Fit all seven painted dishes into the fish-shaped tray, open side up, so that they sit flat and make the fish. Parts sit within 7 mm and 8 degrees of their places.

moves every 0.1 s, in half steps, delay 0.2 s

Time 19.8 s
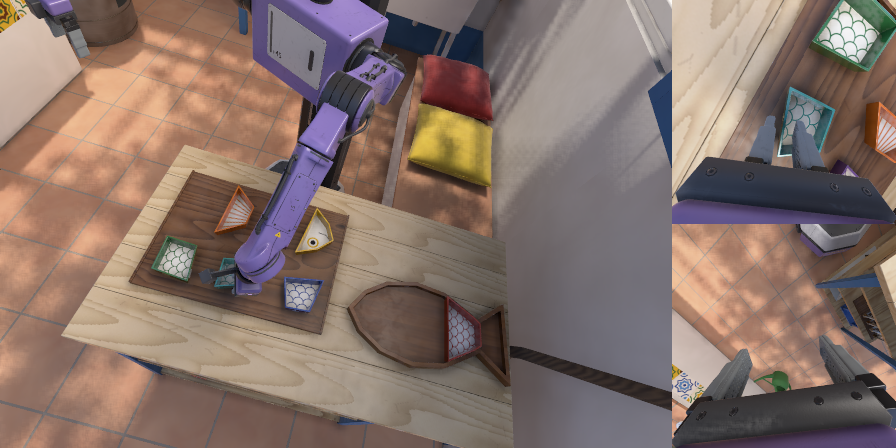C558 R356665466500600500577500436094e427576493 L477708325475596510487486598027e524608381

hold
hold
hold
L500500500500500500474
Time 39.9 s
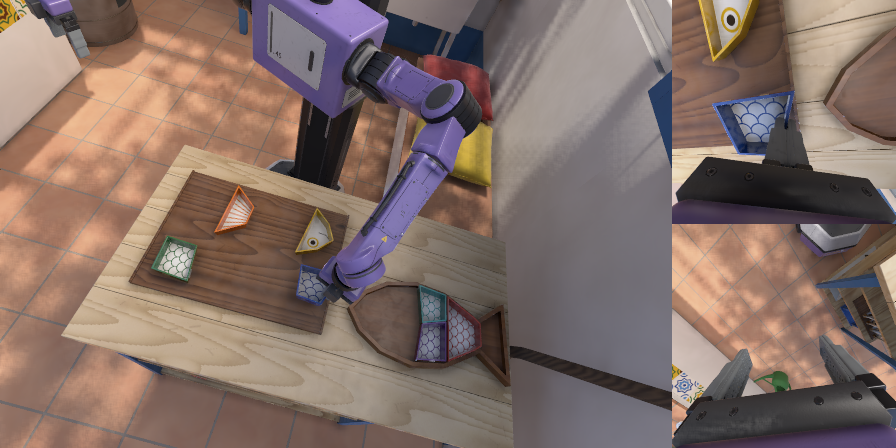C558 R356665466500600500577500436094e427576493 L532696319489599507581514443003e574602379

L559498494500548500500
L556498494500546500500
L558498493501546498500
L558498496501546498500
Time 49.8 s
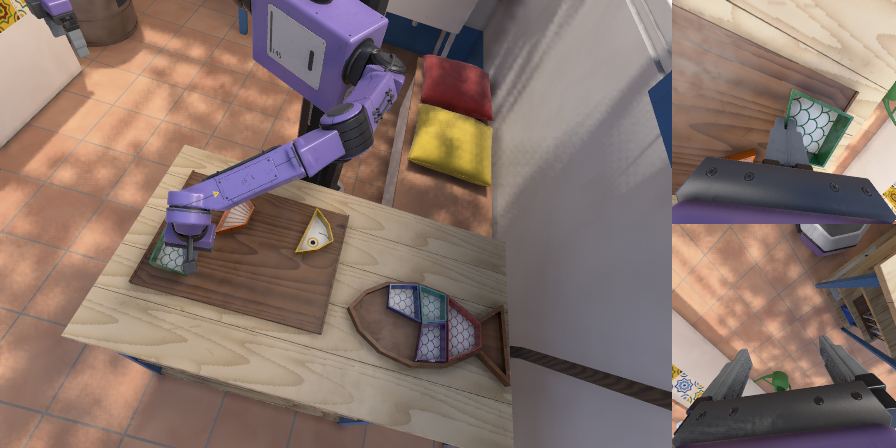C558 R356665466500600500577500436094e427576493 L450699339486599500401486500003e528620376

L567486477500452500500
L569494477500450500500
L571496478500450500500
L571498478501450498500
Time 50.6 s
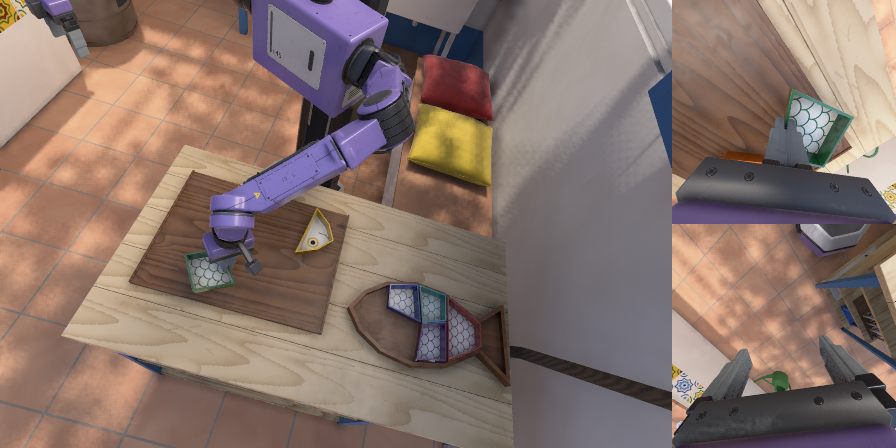C558 R356665466500600500577500436094e427576493 L472696331488599493415486449003e544608374

L571498478500450500500
L571498478500450500500
L571498478500450500500
L571498478500452500500
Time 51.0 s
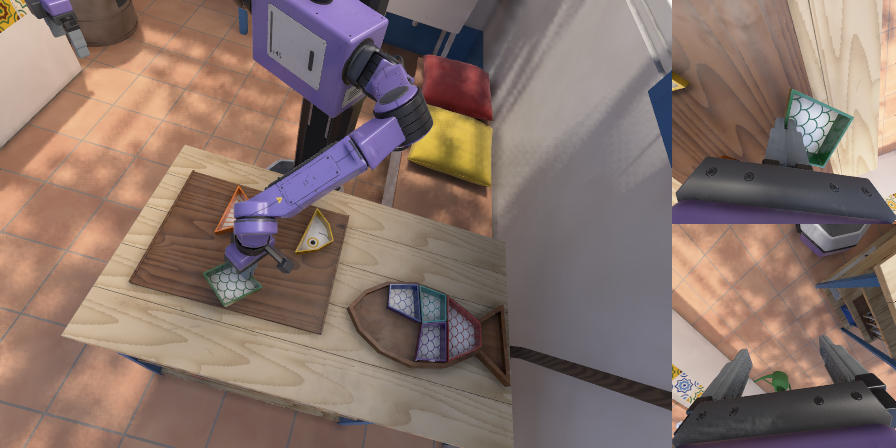C558 R356665466500600500577500436094e427576493 L484696327490599490434486426003e551605375

L572498476500450500500
L573498479501450498500
L574498478501450498500
L573498479500450500500
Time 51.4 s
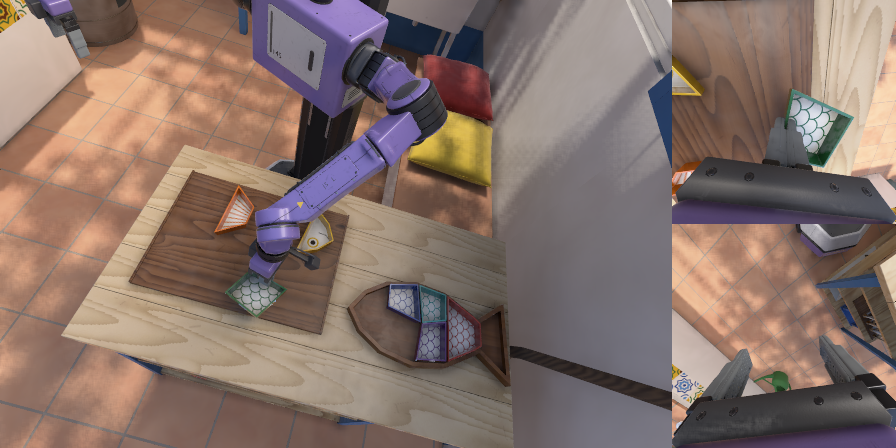C558 R356665466500600500577500436094e427576493 L496696324493599488458486411003e557602376

L571498478500450500500
L571498478500450500500e525492506
L571498478500450500500e524494505
L573498479498450499500e522494507
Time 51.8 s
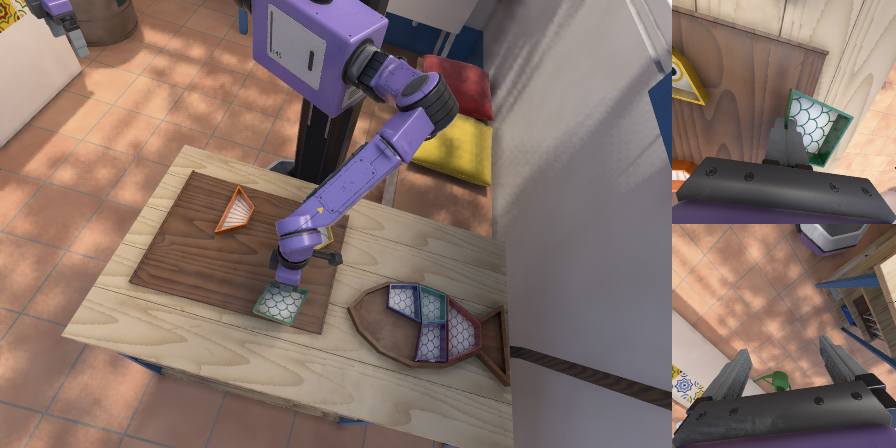C558 R356665466500600500577500436094e427576493 L506696320497599487482486403003e561599378

L573498479498450499500
L573498479498450499500
L571498478500452500500
L571498478500452500500
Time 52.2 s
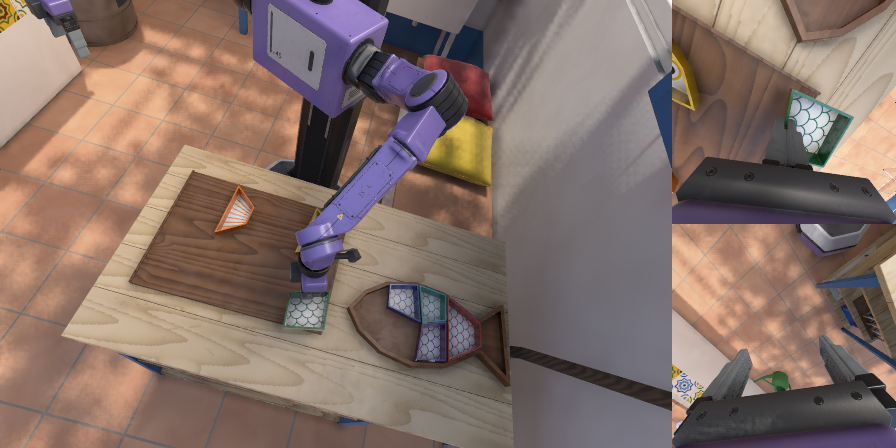C558 R356665466500600500577500436094e427576493 L520695316501599486514486402003e565598379

L573498479501450498500
L571500481501450498500
L571498481500450500500
L571498481500450500500
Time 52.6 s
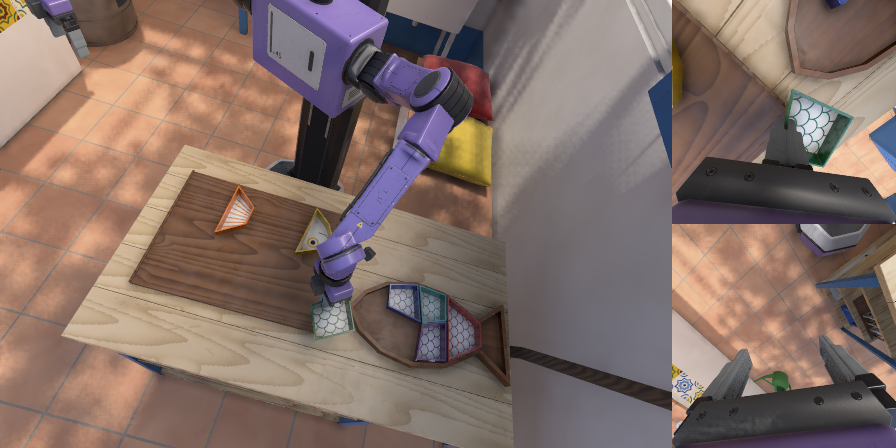C558 R356665466500600500577500436094e427576493 L532695313505599488542487410003e568597380

L573498479498450499500
L573498479500450497500e511506498
L571500481500450497500
L571500481500450500500
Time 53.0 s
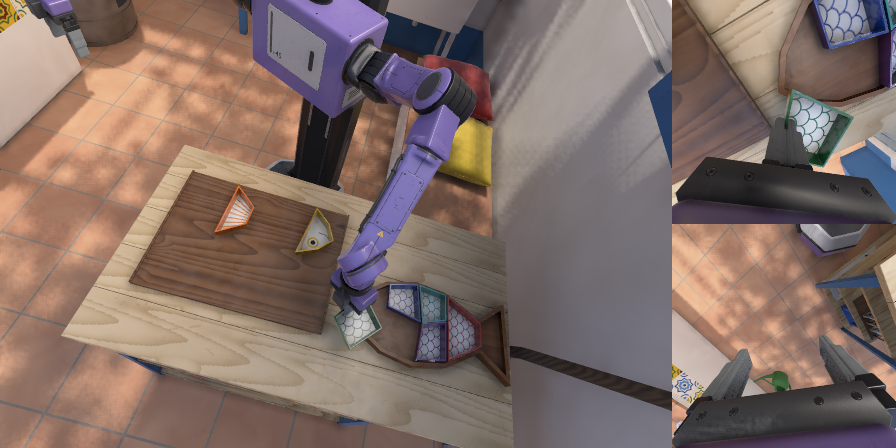C558 R356665466500600500577500436094e427576493 L544695309509599490566487426003e569597380

L571500481500450500500
L570504480500450500500
L570508480498452499500
L569516481498454499500
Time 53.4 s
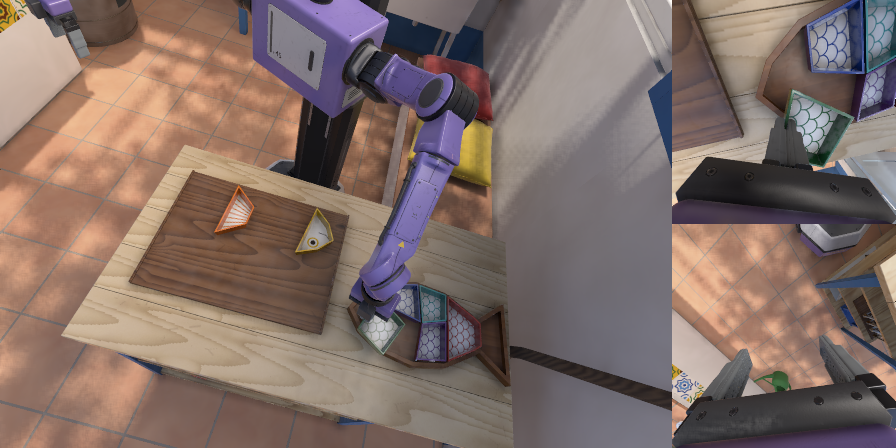C558 R356665466500600500577500436094e427576493 L556696306511599493585487448003e571599380

L563520482498456499500
L552524487500464500500
L540526490500472500500
L525520493500482500500
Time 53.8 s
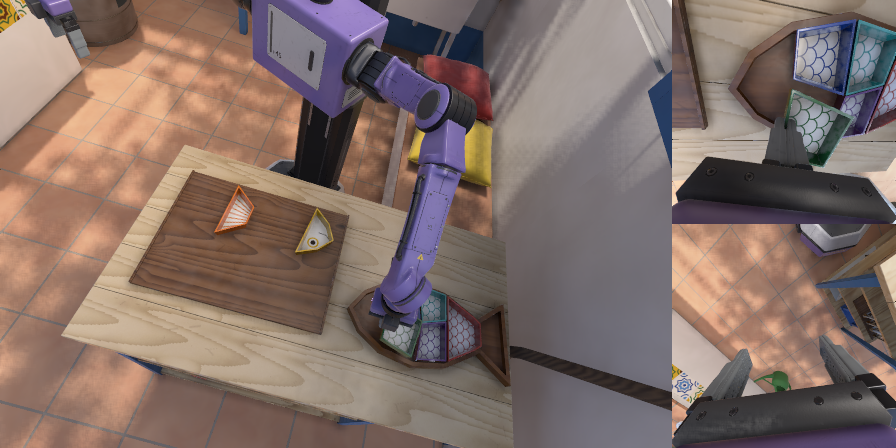C558 R356665466500600500577500436094e427576493 L566698303513599496594487470003e572603378

hold
hold
hold
hold
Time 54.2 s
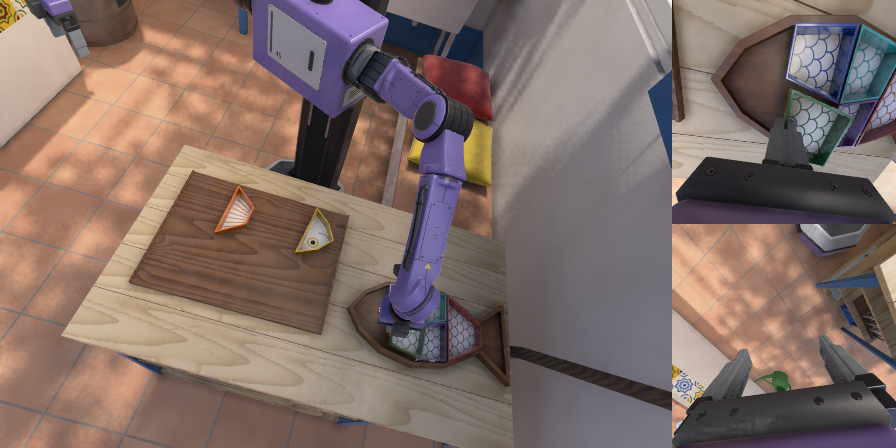C558 R356665466500600500577500436094e427576493 L571702301513599498598487483003e572607376

hold
L499514502498500499500
L498530503
L498542503
L499542502497500500500
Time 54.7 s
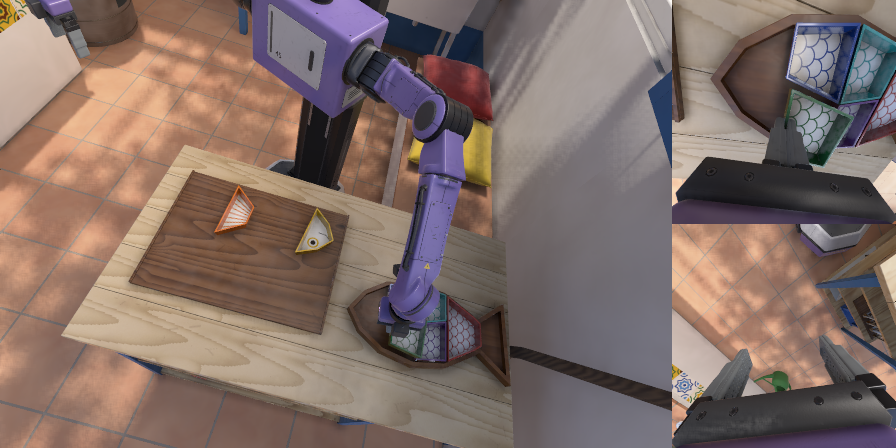C558 R356665466500600500577500436094e427576493 L571703302513599497598487483003e572607376

L500534500
L500526500
L500516500
L500510500500500500523
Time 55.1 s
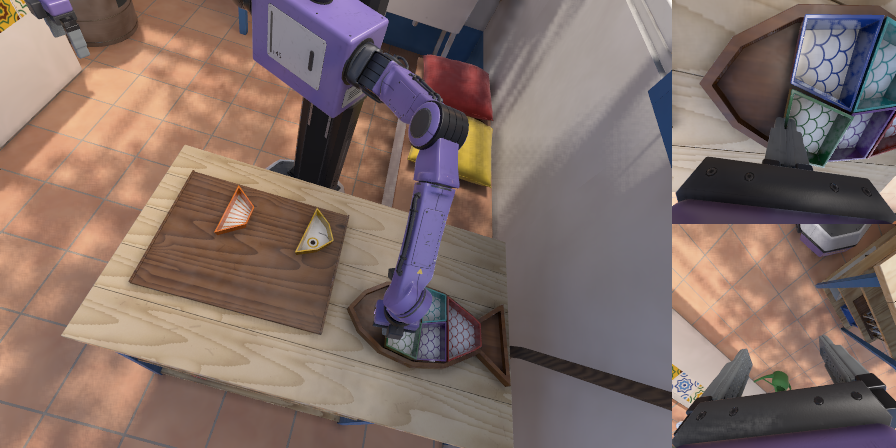C558 R356665466500600500577500436094e427576493 L571710302513599497598486483003e571610375

hold
hold
hold
hold
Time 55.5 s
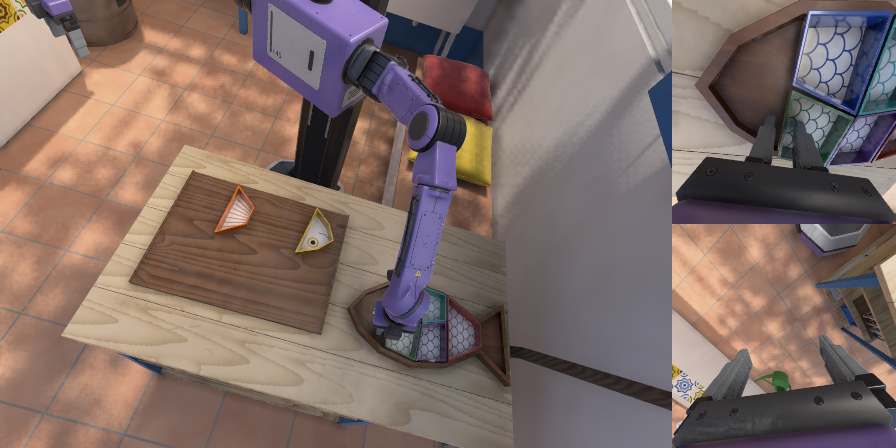C558 R356665466500600500577500436094e427576493 L571711302513599497598487483026e570611374

hold
L499472502
L498446503
L487430518500506503500e518448526
L474434535501514506500e525440533
L454446563504526508500e531434543
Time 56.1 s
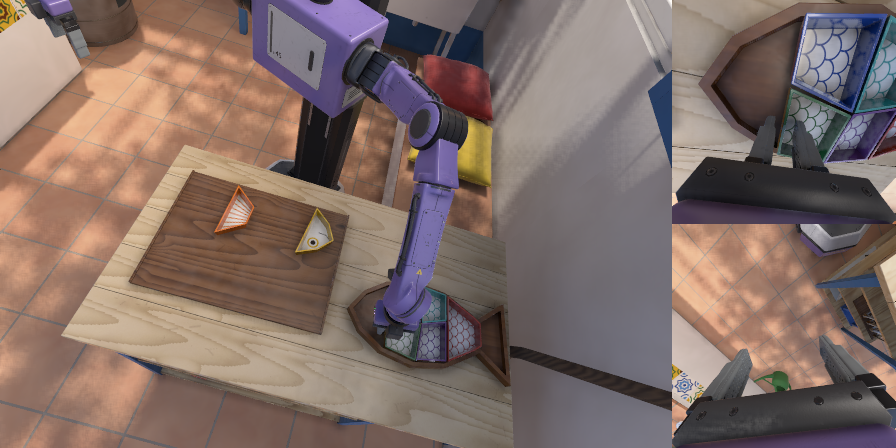C558 R356665466500600500577500436094e427576493 L571710302513599496598487483026e571609375

L439456582504534511500
L426470600506542512500
L421480610508544513500
L417488618509548514500e531458545
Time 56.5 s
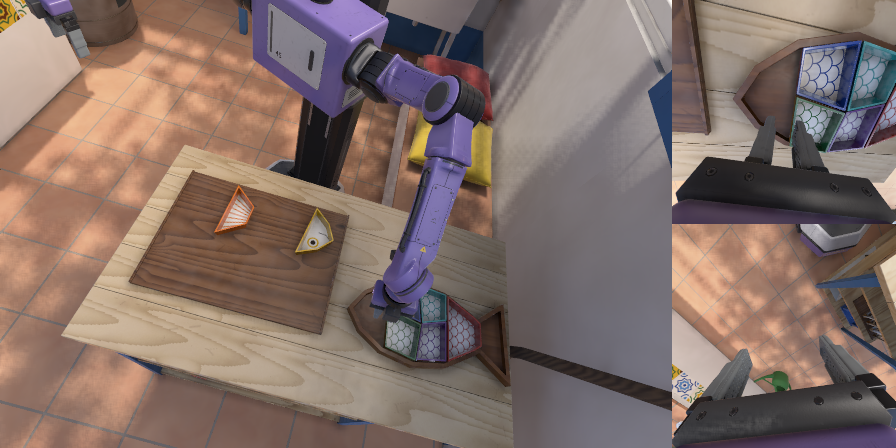C558 R356665466500600500577500436094e427576493 L565698310509600496595491472026e575598381

L416494620512548514500e532468541
L416500620512548514500e529480531
L415506618512548514500
L418514614513546512500
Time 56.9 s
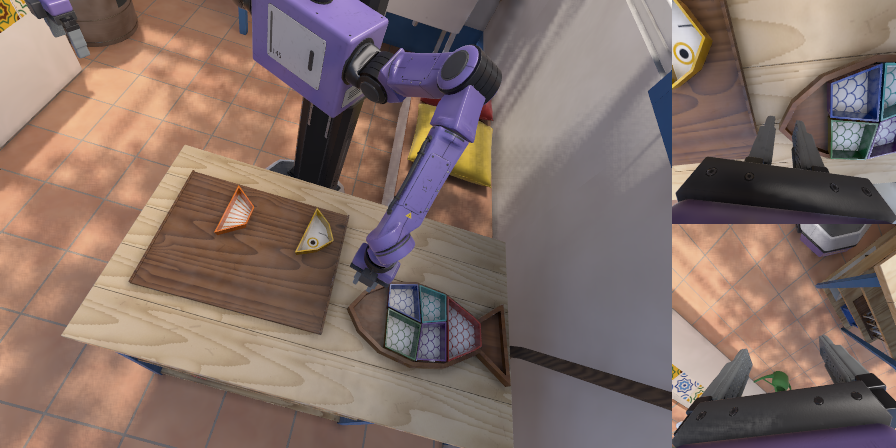C558 R356665466500600500577500436094e427576493 L552695329500600499585499448026e580589390

L425520608512544511500
L438528591511536508500
L452530571510528507500e502514487
L471524543
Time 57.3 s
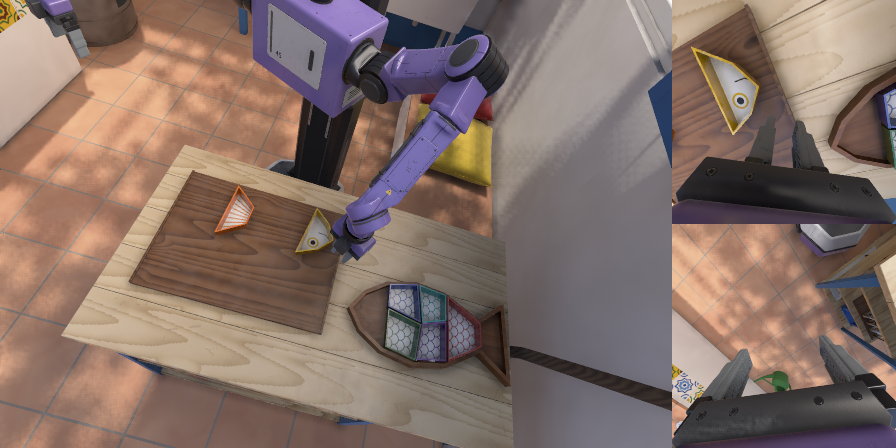C558 R356665466500600500577500436094e427576493 L538697348494600506568509427026e582587393

L486514522505508504500
L495504506
hold
hold
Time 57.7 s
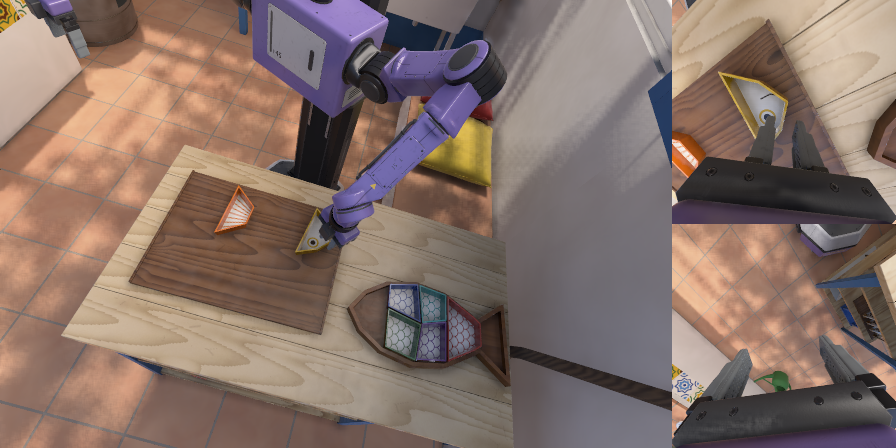C558 R356665466500600500577500436094e427575493 L532701357492599511558514420026e582589391

L499520502
L498540503
L496552505
L498546503
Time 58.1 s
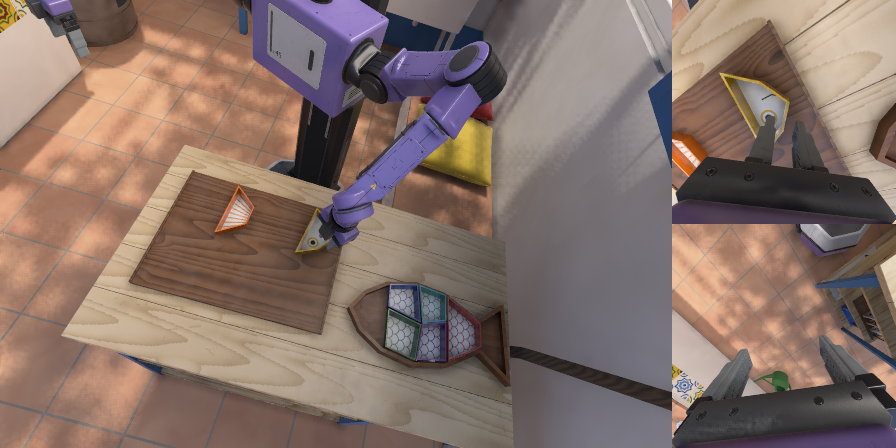C558 R356665466500600500577500436094e427575493 L532701357492599511558514420026e582589391

L498530503
L499518502
hold
hold
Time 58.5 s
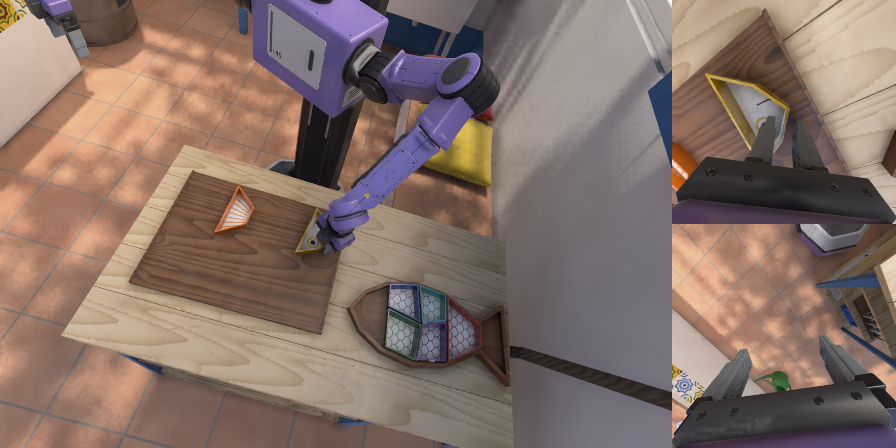C558 R356665466500600500577500436094e427575493 L531709358492599512558514420026e580593387

hold
L500500500498500499474
hold
hold
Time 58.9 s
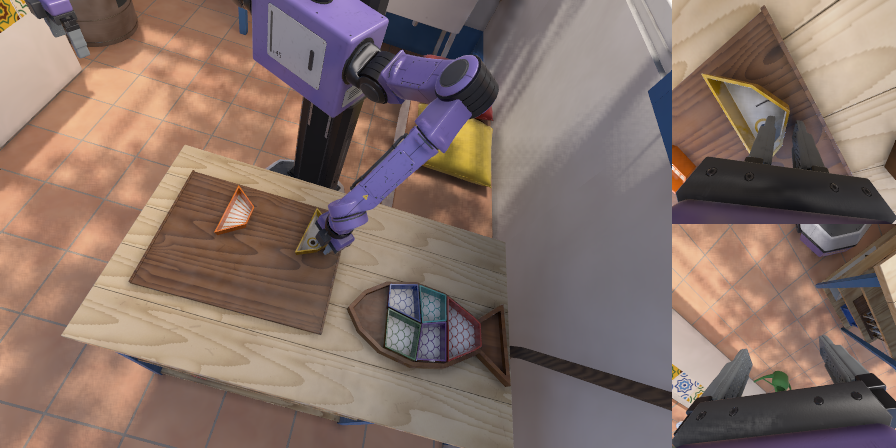C558 R356665466500600500577500436094e427575493 L531710358492599512558514420026e579593386

hold
L500498500
L500488500
L502474501
L502454501
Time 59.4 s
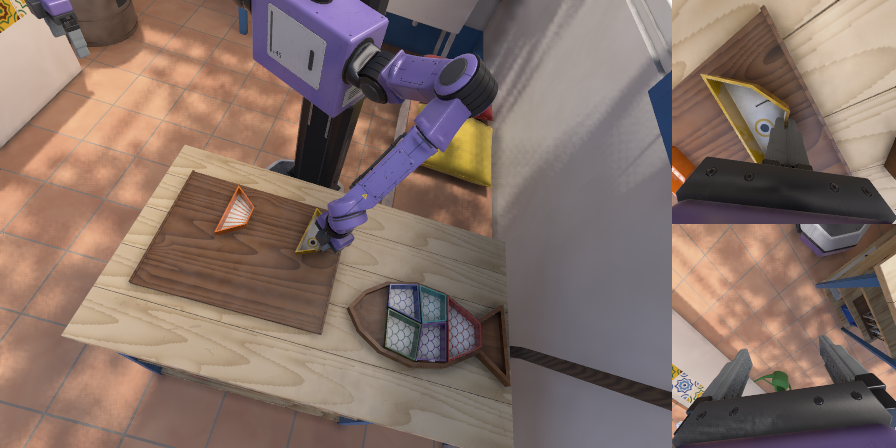C558 R356665466500600500577500436094e427575493 L531710358492599511558513420003e579593386

L502438501e523476532
L501436498502494501500
L502444494502484501500
L506458489502474501500
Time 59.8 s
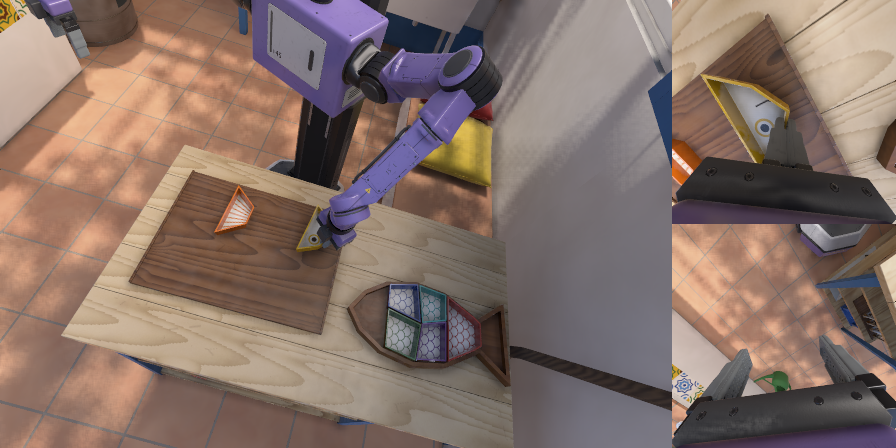C558 R356665466500600500577500436094e427575493 L531704358492599511558513420003e580590390

L508468486500464500500
L510478483500458500500
L511486481500452500500
L510492480500450500500
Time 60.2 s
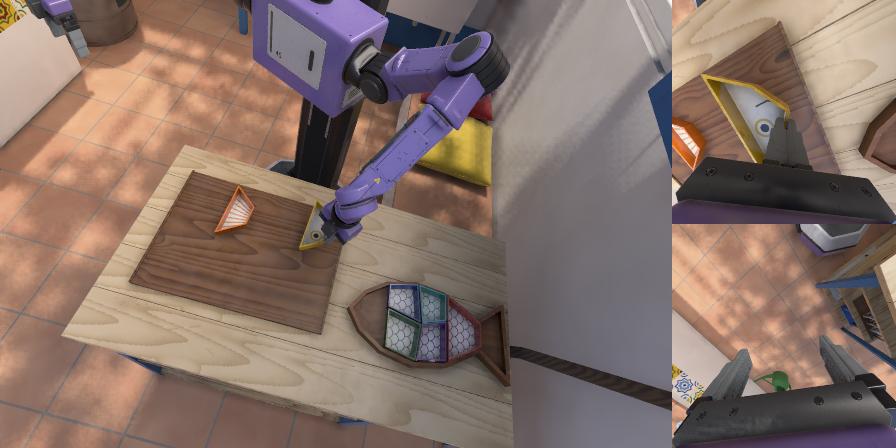C558 R356665466500600500577500436094e427576493 L532696356490599510567514427003e583586394

L513496480500450500500
L513498480500450500500e488492503
L513498480500450500500e489492504
L513498480500450500500
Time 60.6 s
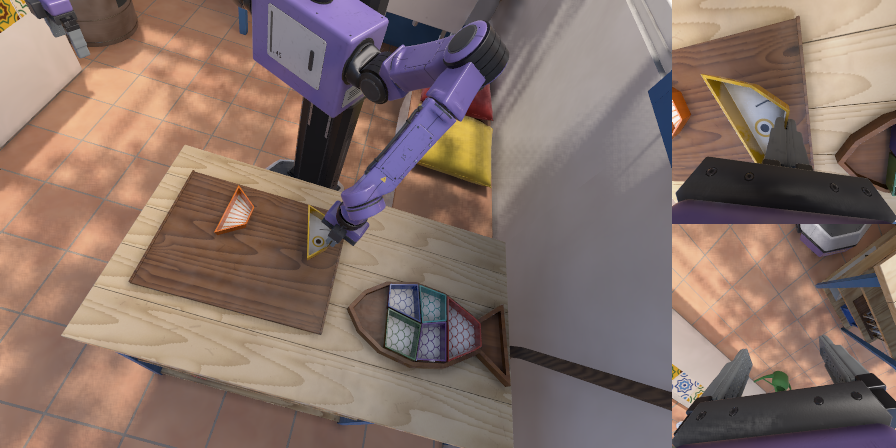C558 R356665466500600500577500436094e427576493 L533695353488599507583514446003e580583396

L513498480500450500500
L513498480500450500500
L511498481502450501500
L513498480500450500500
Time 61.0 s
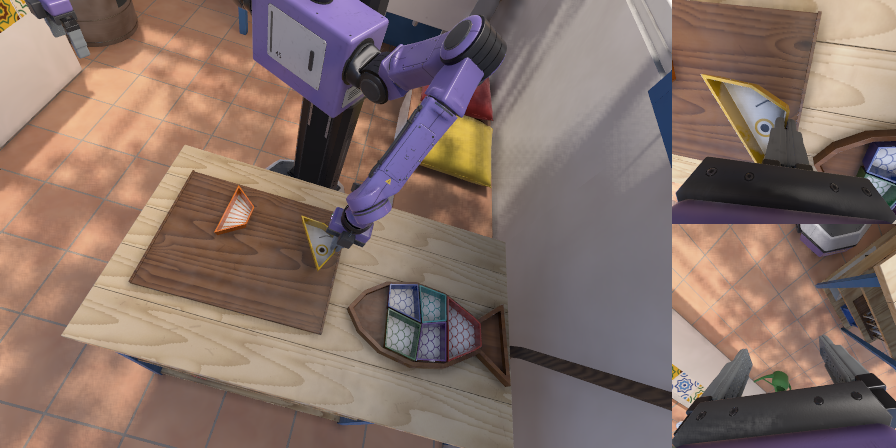C558 R356665466500600500577500436094e427576493 L536694349487599503596514476003e578581397

L513500480500450500500
L514498478500450500500
L513498480499450502500
L514498481499450502500
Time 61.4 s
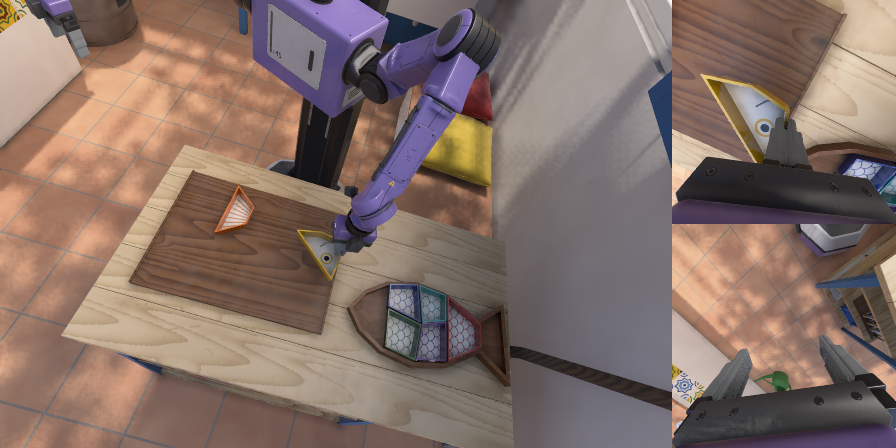C558 R356665466500600500577500436094e427576493 L538694346487599499599513505003e574579397

L514498481499450502500
L513498480500450500500
L513498480500450500500e477496498
L513498480500450500500e477498498
